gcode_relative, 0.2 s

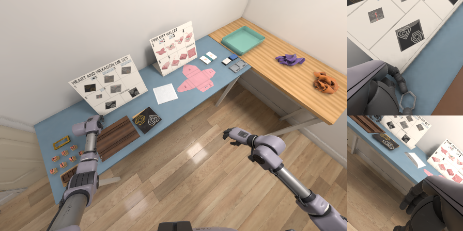R 350 -341 137, 0 0 -100, 77 64 0, 30, tips 15 24 125, 22 69 125, 5 70 125, -13 70 122, -33 70 109. L 550 520 1, -1 0 -100, -97 -24 1, 16, tips 15 -24 109, 23 -66 110, 5 -44 68, -12 -41 60, -27 -38 55. Base. Head -3 66. Camera 220 -3 831, 41 -2 -91, -5 -100 0

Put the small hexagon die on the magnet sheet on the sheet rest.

T1 G91 G1 X0.0 Y0.0 Z0.0 A0.0 B0.0 C0.0 S30.2
T2 G91 G1 X0.3 Y0.0 Z3.9 A0.0 B0.0 C0.0 S12.1
